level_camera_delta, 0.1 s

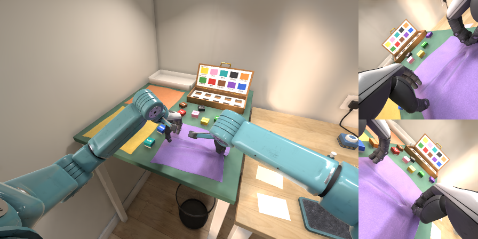R 143 439 390, 0 100 1, 40 -1 91, 0, tips 17 48 120, 22 53 125, 5 52 124. L -23 439 474, 0 100 0, -49 0 -87, 39, tips 15 -20 124, 21 -74 125, 4 -74 125. Base. Head 32 37. Camera 465, 0 61 80, 100 0 0

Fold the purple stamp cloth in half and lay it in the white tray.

R500499500500500499500t502518490i497480490m500493496 L500498500500500500501t500500500i500500500m500500500
